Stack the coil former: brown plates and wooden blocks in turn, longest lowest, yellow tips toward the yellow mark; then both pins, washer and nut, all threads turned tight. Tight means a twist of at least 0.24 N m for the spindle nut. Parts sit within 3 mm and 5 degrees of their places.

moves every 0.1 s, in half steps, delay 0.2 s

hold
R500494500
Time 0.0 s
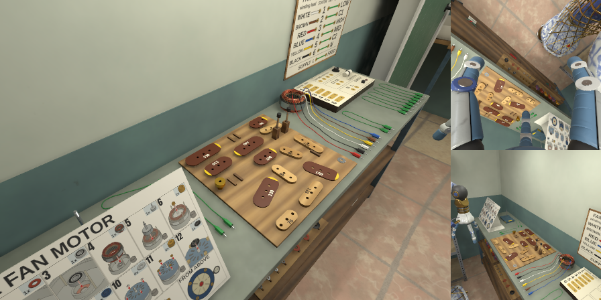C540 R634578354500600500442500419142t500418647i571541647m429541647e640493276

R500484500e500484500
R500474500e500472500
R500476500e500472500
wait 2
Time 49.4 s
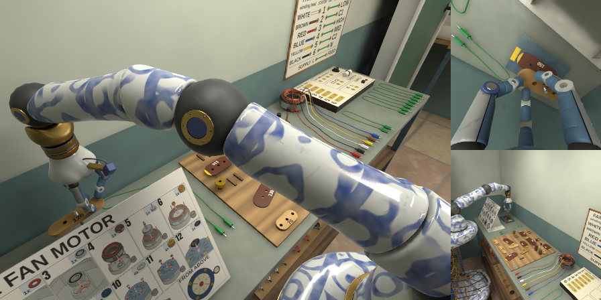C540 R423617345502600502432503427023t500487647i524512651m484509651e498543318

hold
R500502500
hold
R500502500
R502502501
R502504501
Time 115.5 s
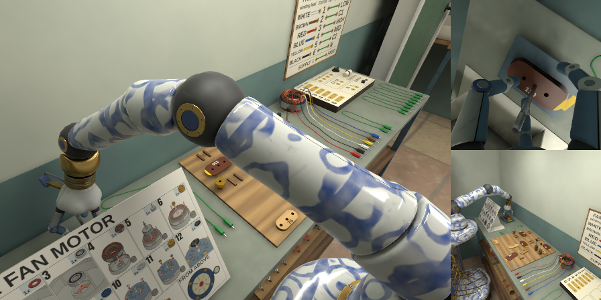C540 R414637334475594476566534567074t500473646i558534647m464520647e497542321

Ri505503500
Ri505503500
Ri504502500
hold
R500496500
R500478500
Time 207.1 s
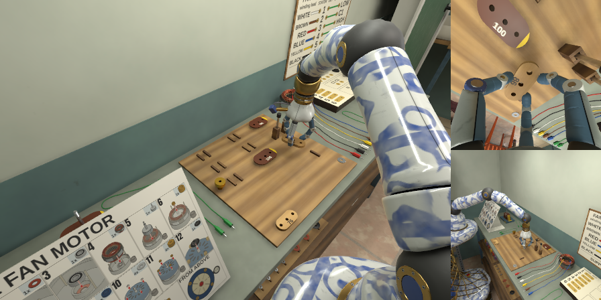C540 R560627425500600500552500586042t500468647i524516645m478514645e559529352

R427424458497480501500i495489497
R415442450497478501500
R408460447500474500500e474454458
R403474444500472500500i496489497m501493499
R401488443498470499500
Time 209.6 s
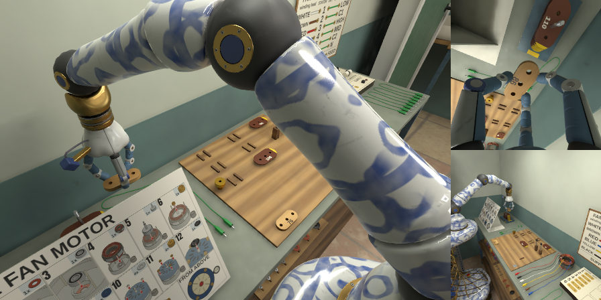C540 R434607350500600500435500576042t500467647i524515646m477513646e504525317

R430520457499496502500
R453524474
R473526486m499493498
R489516495502500501500
hold
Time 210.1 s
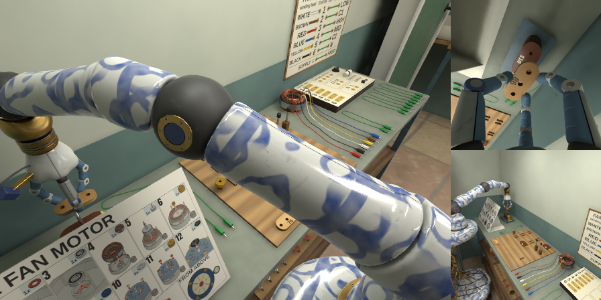C540 R416612339500600499431501572042t500467647i524515646m477513646e492542312

hold
hold
hold
R500500500
R498504499500498500500
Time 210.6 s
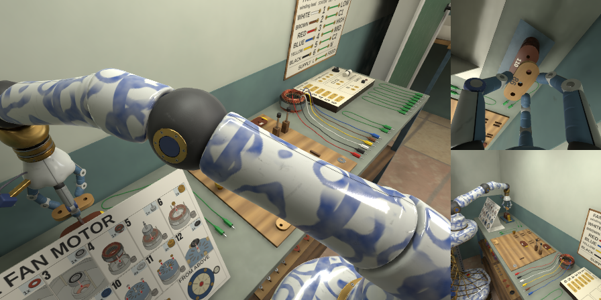C540 R415614339500600500431500572042t500467647i524514646m477513645e491542311

R496508498498494499500
R496510498498494499500
R498510499498494499500m499494500
R500510500
R502512501
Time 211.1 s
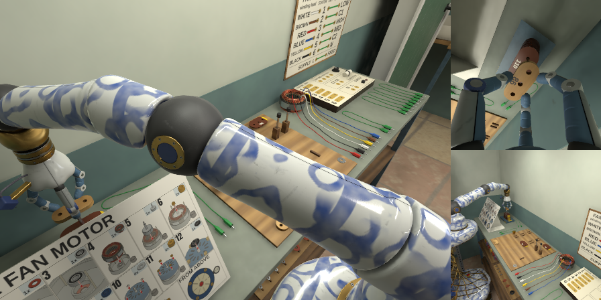C540 R414616338501600499427501569043t500467647i524515646m476513645e490545312

R502510501
R500510500
R500510500
R500510500
R500510500
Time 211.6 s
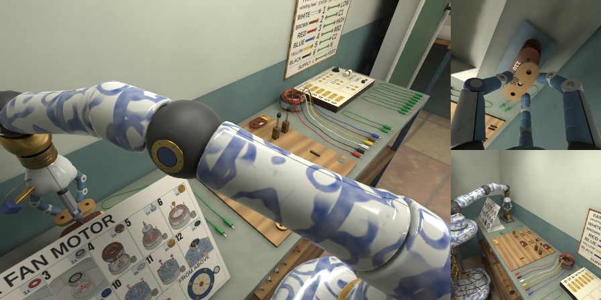C540 R414619338501600499427501569042t500467647i524515646m476513645e490546312

R500510500
R500510500
R500510500
hold
hold
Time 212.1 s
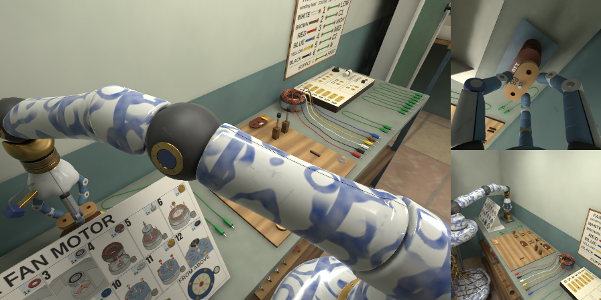C540 R414622338501600499427501569042t500467647i524515646m476513645e490548312

hold
R502524501
R502546501
R500546500
R500534500
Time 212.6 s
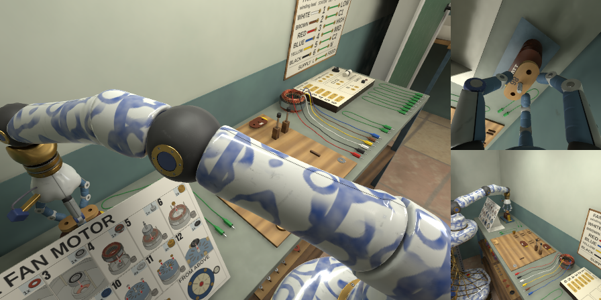C540 R414627338501600499427501569042t500467647i524514646m477513645e489550312

R500518500
hold
hold
Rt500510497i496494497m500496499
Rt500503499i499497499m500498500
Rt500499500i501500500m499500500
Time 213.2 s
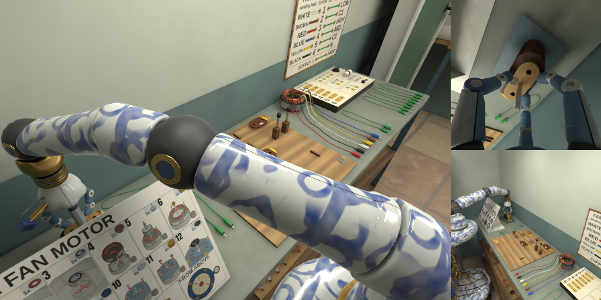C540 R414632338501600499427501569042t500467647i524515646m477513645e489552312

Rt500499500i502500500m499501500
Rt500499500i502501500m498501500
Rt500498500i503501500m497501500
Rm497501500
hold
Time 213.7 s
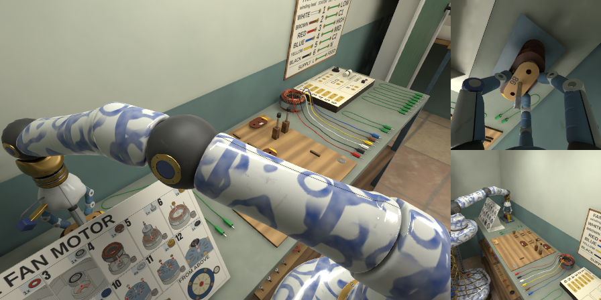C540 R414632338501600499427501569048t500464647i527516646m474515645e489552312

Rt500501500i503501501m496502501
hold
Rm497502501
Ri502501500
Rm498502500
R500498500t500498500i503501500m496503500
R502480501t500493500i507504500m491506500
R505456503t500487500i511506500m488507500
R517430511t500488500i511506500m489506500
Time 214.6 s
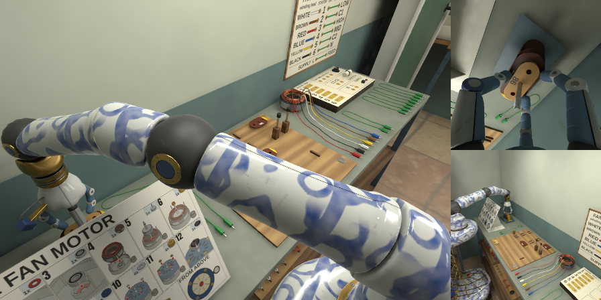C540 R414630338501600499427501569060t500462647i533519647m467519646e489551312

R531418523m494503500
R555430542e549422527
R578450558
R592472567500500500500
R596490571
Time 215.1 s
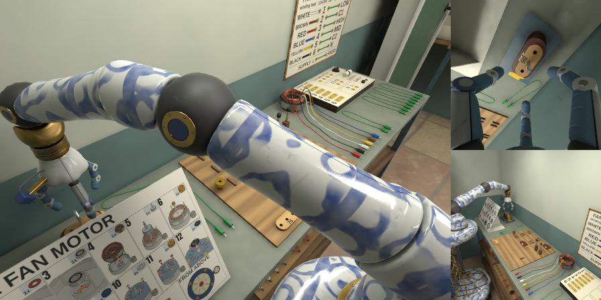C540 R423614345500600499427501569083t500450647i543525647m457525646e499532318

R596498571500502500500
R596500571
R599500571503502499500
R599500571
R598500568500502500500
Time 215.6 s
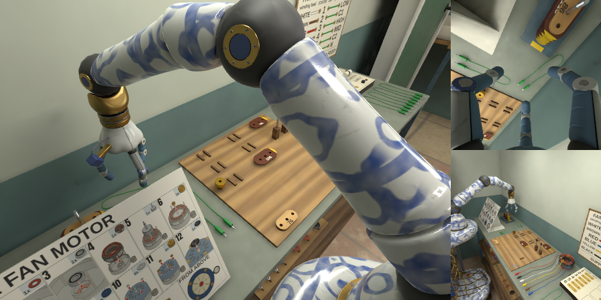C540 R449611365499600499428500569083t500450647i543525647m457525646e516519326

R598500568500502500500
R601500567502502501500
R601498565
R601498565503502499500
R601500565e554498525
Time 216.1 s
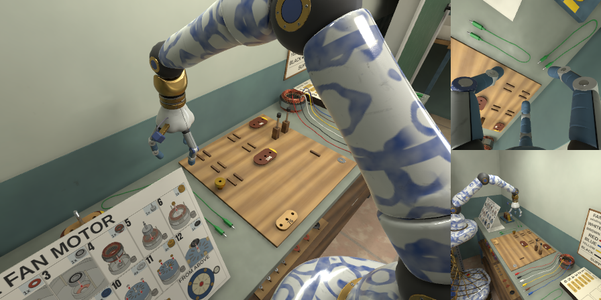C540 R479611385498600501429498571083t500450647i543525647m457525646e531513332

R602502563500502500500
R602502563500504500500
R602504561
R602510561502502501500
R602520561
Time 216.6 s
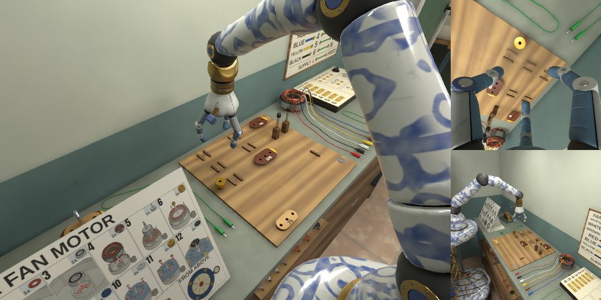C540 R507612403498600501431498572083t500450647i543525647m457525646e545514339

R598534559503502499500
R587552553
R576570545
R552582531
R528584519
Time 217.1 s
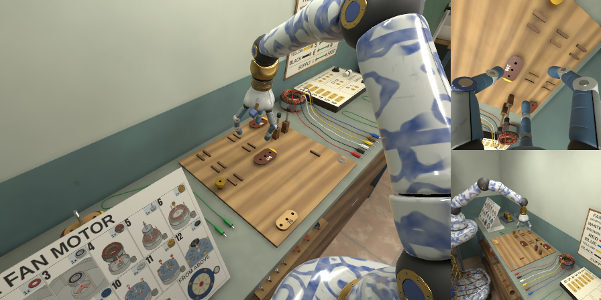C540 R530622417497600502432497573083t500450647i543525647m457525646e556523348

R512568508
R504548502
R499524497502500501500
hold
R500498500
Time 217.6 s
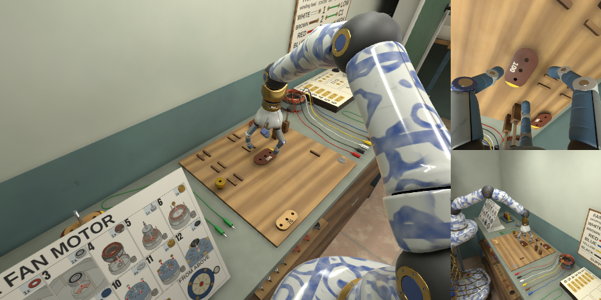C540 R536639421498600502432497573083t500450647i543525647m457525646e557533354

hold
R500502500
R498516499
R497530501
R499534502
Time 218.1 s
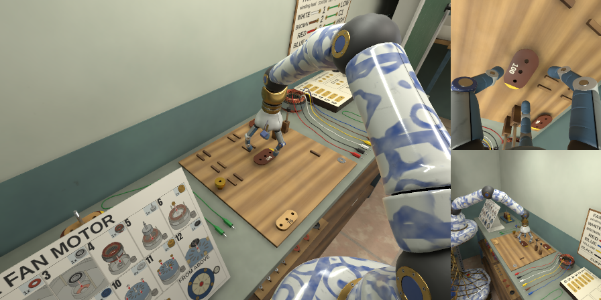C540 R536641421497600503432496573083t500450647i543525647m457525646e557533354

R500532500
R500526500
R500518500
hold
R500502500
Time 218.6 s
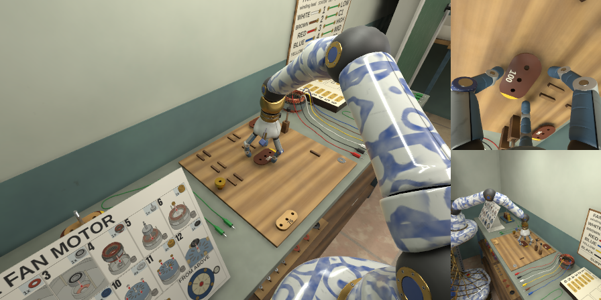C540 R535648421497600503432496573083t500450647i543525647m457525646e556538356

R500500500
hold
Rt500503500i497499500m503499500
Rt500505500i496498500m504498500
Rt500505500i496498500m504497500
Rt500505500i496497500m504497500
Rt500505500i496497500m504497500
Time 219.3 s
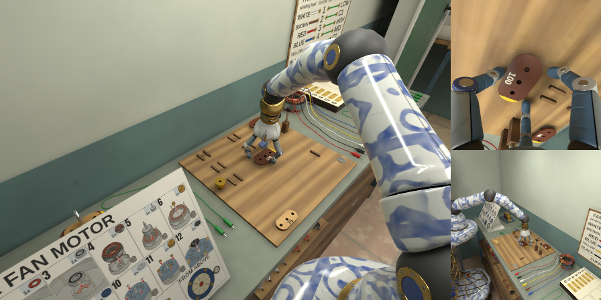C540 R536649421497600503432496573077t500453647i541524647m460523646e556539356

Rt500505500i496498500m504498500
Rt500501500i495498500m501500500
Rt500503499i496498499m504498499
Rt500506499i494496499m507496499
hold
Rm506495499
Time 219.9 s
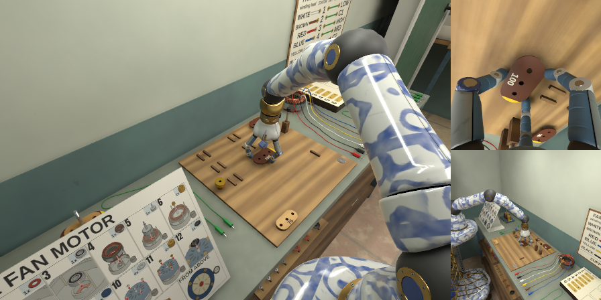C540 R536649421497600503432496573068t500457647i536521647m464521646e556539356

Rt500506499i495496499
hold
R500496500i496496499
R500486500
R500470500
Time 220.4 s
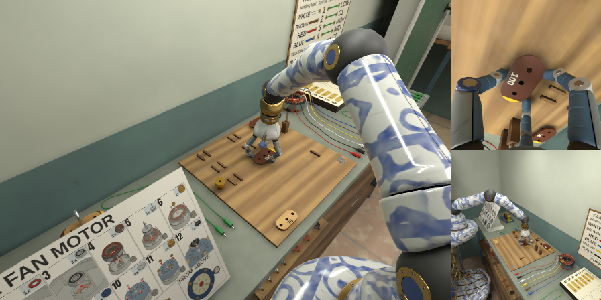C540 R536649421497600503432496573067t500458647i535521646m465521646e556538356

R499450497
R496430495
R487412491m504494499
R477400484498498499500
R459400475
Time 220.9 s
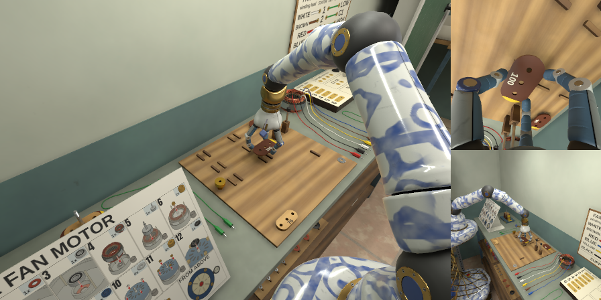C540 R534631419497600503432496573067t500458647i535521646m465521646e556529351

R445410463
R430428453i497495499m504495499
R417444447
R411462441e470470467
R407476439
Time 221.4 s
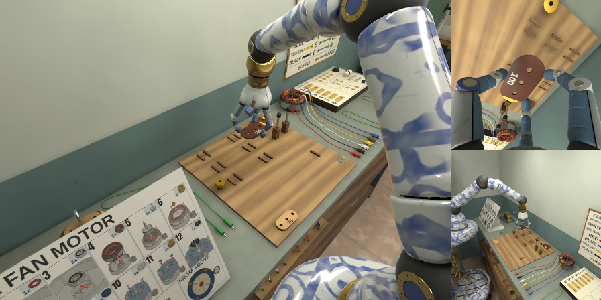C540 R516610407498600503431496573067t500457647i535520646m464521646e550514340

R406488438
R404496438
R405498436
R407498437
R407498437
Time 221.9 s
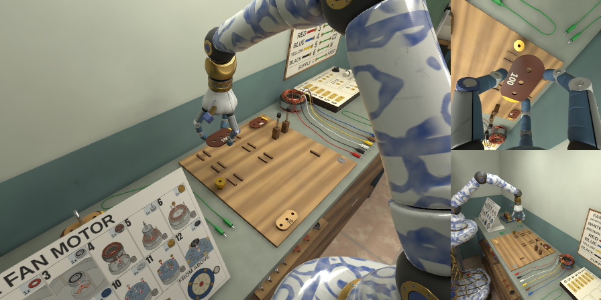C540 R490608390498600503431497573067t500457647i535520646m464521646e539510332

R405500436
R404500438499498502500i498496499m503494499
R406500438
R407500437
R405500436
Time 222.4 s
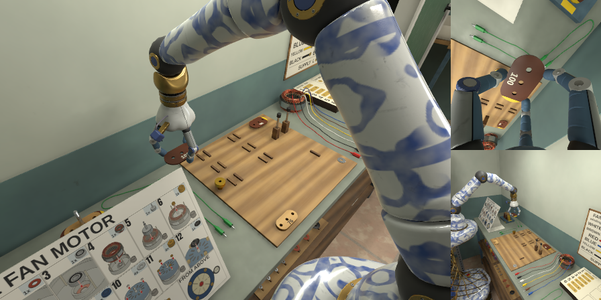C540 R464608373498600503431496572067t500457647i536520646m464520646e526512326

R405498436
R407500437
R407502437
R404502438
R404506438500498500500
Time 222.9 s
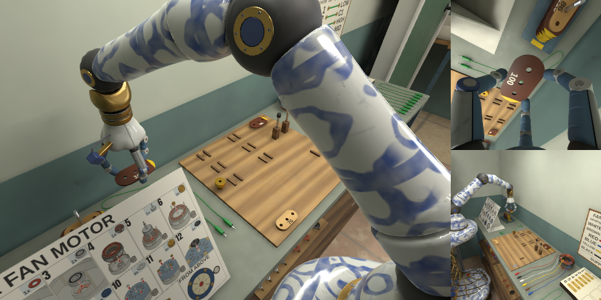C540 R441608357498600503431497572067t500457647i536520646m464520646e511519320

R408510438
R420514446499500502500
R433518455
R455524470
R474526485
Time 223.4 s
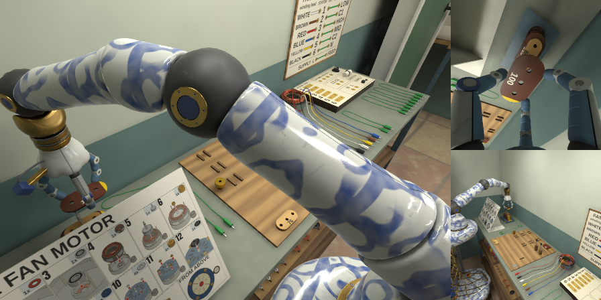C540 R417612340498600502430497572067t500457647i536520646m464520646e495535313

R491516495
hold
hold
R500500500
hold
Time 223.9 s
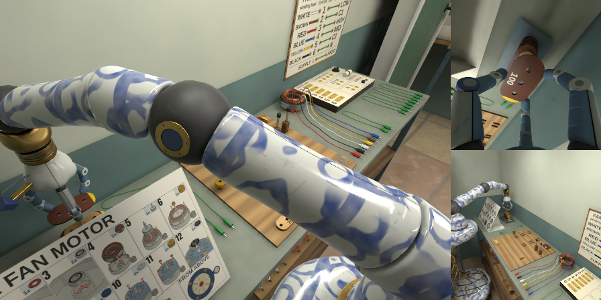C540 R414615339497600502430497572067t500457647i536520646m464520646e492540311

R503504499
R504508500501502498500
R502510501
R500510500498502499500
R500510500
R500510500
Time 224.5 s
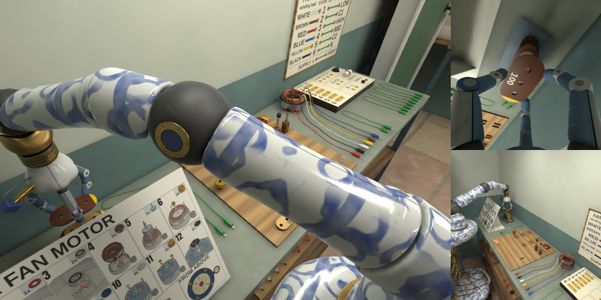C540 R415617339498600502431497572067t500457647i536520646m464520646e492541311

R501512498
R501510498
R500510500
R500510500
R500510500
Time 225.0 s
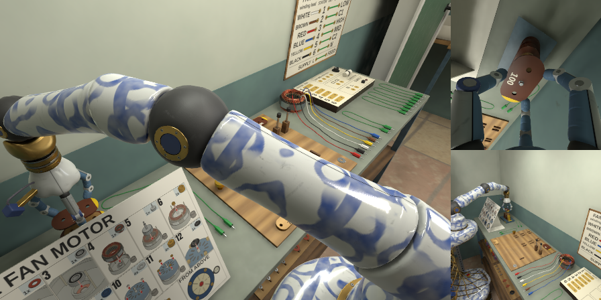C540 R415620339498600502431498573067t500457647i536520646m464520646e492542312

R500508500
R500506500
R500504500
hold
R502502501
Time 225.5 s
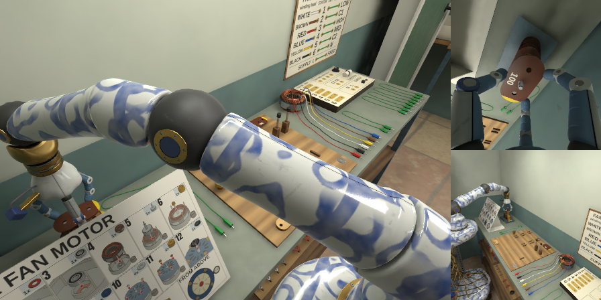C540 R415622339498600502431497573067t500457647i536520646m464520646e491543312

R502504501
R500504500
hold
hold
R500500500
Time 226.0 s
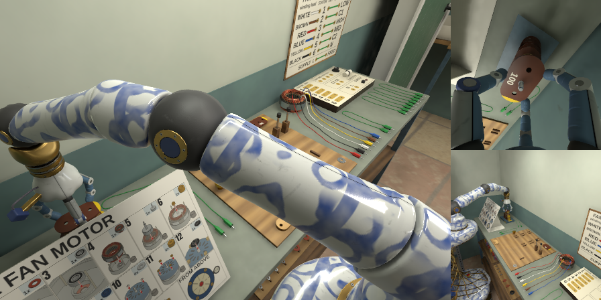C540 R415624339498600502431498573067t500457647i536520646m464520646e491543312

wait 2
R501516498
R500532500
R500534500
R500526500i499496500m504495499
R502514501
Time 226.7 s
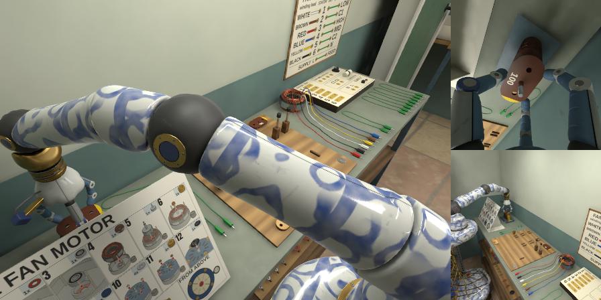C540 R415628339498600502431498573067t500457647i536520646m464520646e490546312

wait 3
Rt500503500i499498500m502498500
Rt500501500i499500500m500499500
Rt500499500i501501500m499500500
Rt500498500i502501500m498501500
Rt500498500i503501500m498501500
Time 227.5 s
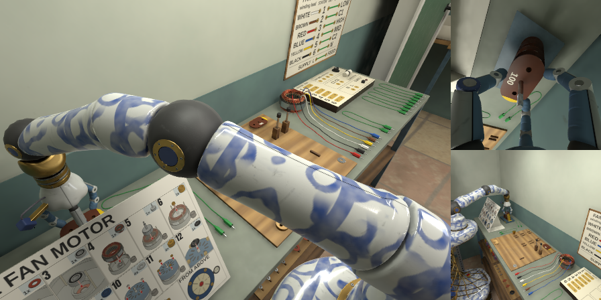C540 R415631339498600502431498573070t500455647i537521647m464521646e490547312

Rt500497500i503501500m497501500
Ri503502500m496502500
hold
hold
Ri501501500
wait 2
R500478500t500501499
R504452502
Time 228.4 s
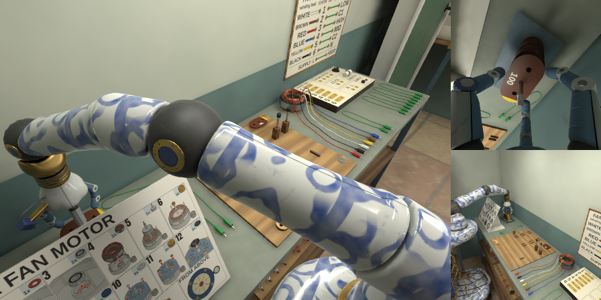C540 R415631339498600502431498573078t500452647i541523646m459523646e490547312

R513428509t500501500
R527416518e529444513
R549418536
R571430554
R586450564
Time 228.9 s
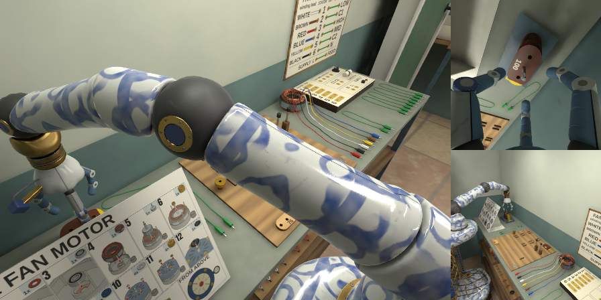C540 R421613343498600502431497573077t500454647i541523646m459523646e497533315

R593470568
R597486570
R601494567499500497500
R604498560
R610500549
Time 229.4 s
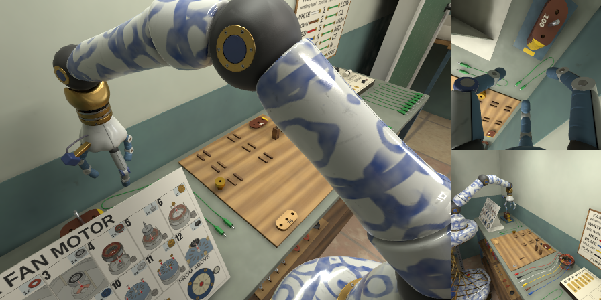C540 R443605360498600502431497573077t500454647i541523646m459523646e514517322

R614498536
R616498523
R618500511499500497500
R619500500
R620498489
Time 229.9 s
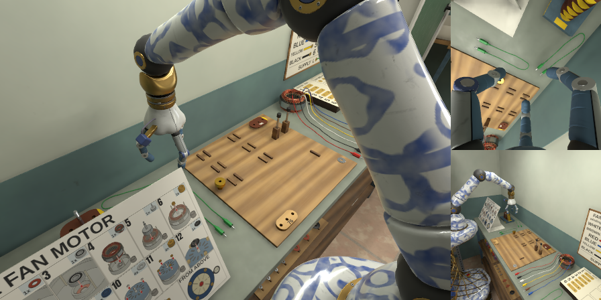C540 R477605370498600501431498573077t500454647i541523646m459523646e533505322

R618498479
R616500471499502497500
R614502466
R612510465
R610520464497500496500
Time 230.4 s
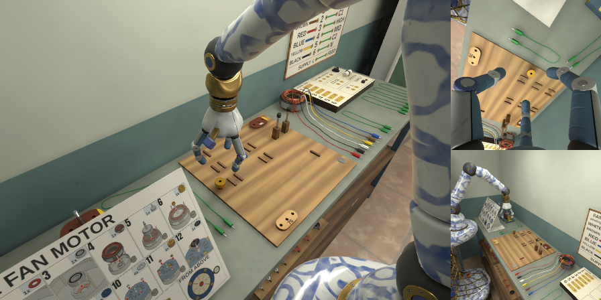C540 R506605366499600501432498573077t500454647i541523646m459523646e549493312

R607538467
R599554469
R582576472
R563592478e511522557
R539594489
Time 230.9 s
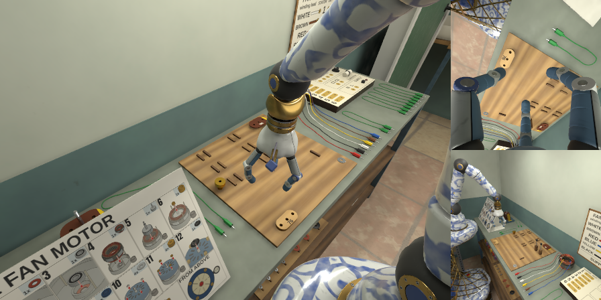C540 R535615357500600500432499573077t500454647i541523646m459523646e557491310

R521588495
R506570496
R501546498
R501522498
hold
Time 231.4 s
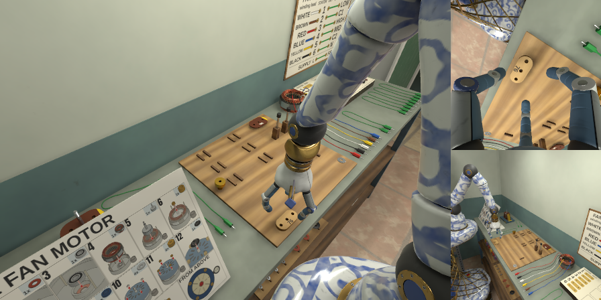C540 R543638354500600500432500573077t500454647i541523646m459523646e555501326

R500500500
hold
R502502501t500503500i498499500m502499500
R504516502t500505500i496498500m504498500
R504530505498500499500t500505500m504498500
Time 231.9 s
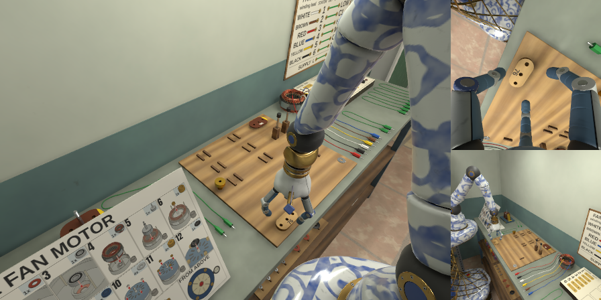C540 R543640354500600500432500573077t500454647i541523646m459523646e554501327

R504534505t500505500i496498500m504498500
R503532504498498499500t500504500i496498500m504498500
R500526500i496498500m504498500
R500518500t500503499i496498499
R500510500t500506499i493496499m506496499
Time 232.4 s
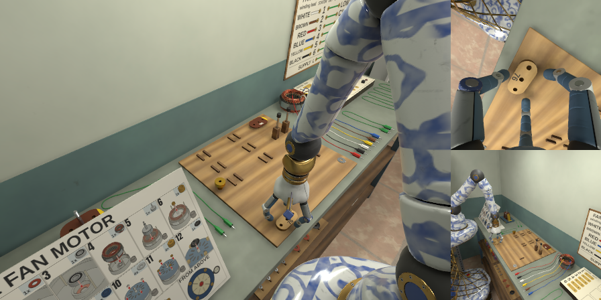C540 R544649355501600498431502573063t500461647i535520647m466520646e552507334

Rt500501500i499499500m501499500
Rt500499500
hold
Rt500503500i498499500m502499500
Rt500504500i496498500m504498500
Rt500504500
Rt500504500i496498500m504498500
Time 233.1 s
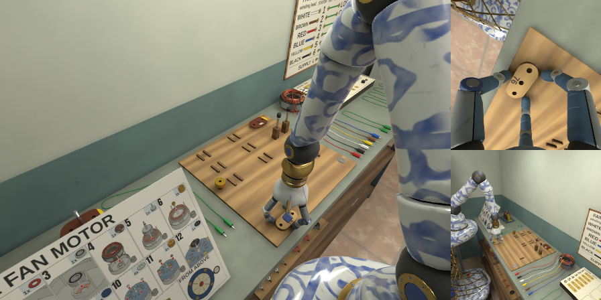C540 R544649355501600498431502573056t500465646i531518646m468518646e552508335

Rt500504500i496498500m504498500
Rt500501500m504498500
Rt500501500i499499500m501499500
Rt500505498i495496498m505496498
hold
Rt500507498i495496498
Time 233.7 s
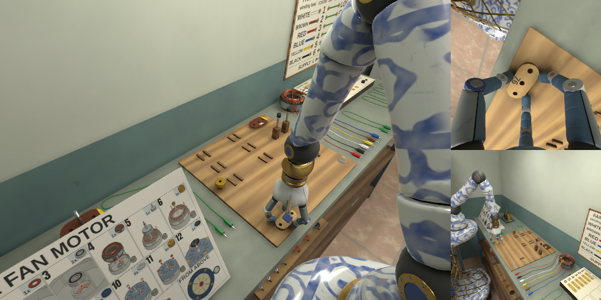C540 R544649355501600498431502573047t500468647i527516646m473516646e552508335

hold
Rt500506499i497496499m503496499
hold
hold
R500486500t500509498i494493498m507493498
R500468500t500511497i491492497m509492497
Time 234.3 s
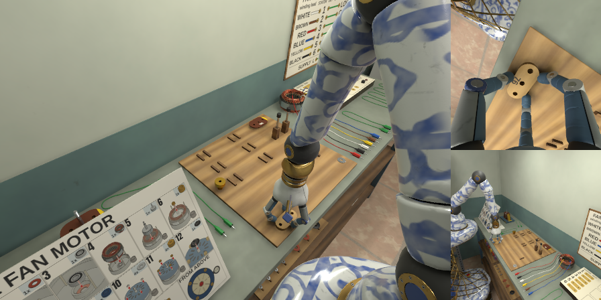C540 R544649355501600498431502573045t500469647i525516646m475516646e552508335

R498444499
R496424500t500512496i493492497m507492497
R487406503t500513496i492494497m506491497
R476396508
R459396515i495493497m505490497
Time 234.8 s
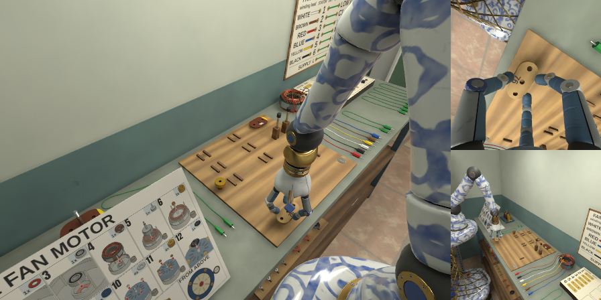C540 R543635355501600499431502573039t500469647i521514645m478515646e556497322

R441402519i498493498m505489497
R419420526i500492499
R403442531500500500500
R392466535
R388482535i501492499m503489497
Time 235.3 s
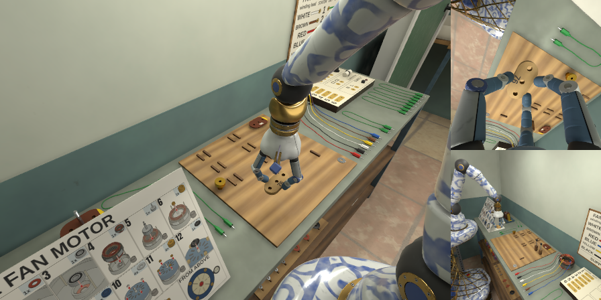C540 R528610360501600499431502573037t500468647i517514645m478515646e554491310

R385492531
R384498524
R383502514
R383502505501498503500i502492499
R382500494
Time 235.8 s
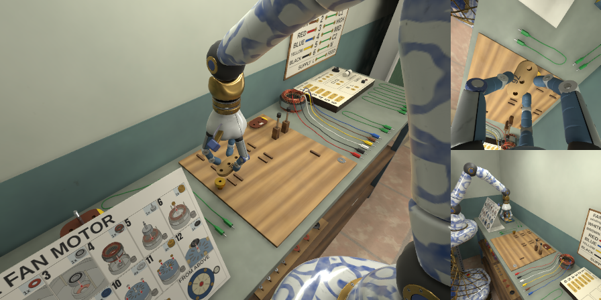C540 R494607368502600499432502573037t500468647i518513645m478515646e540500319

R382500485
R385500475i503491499m502489498
R387502467
R390500460
R391500454
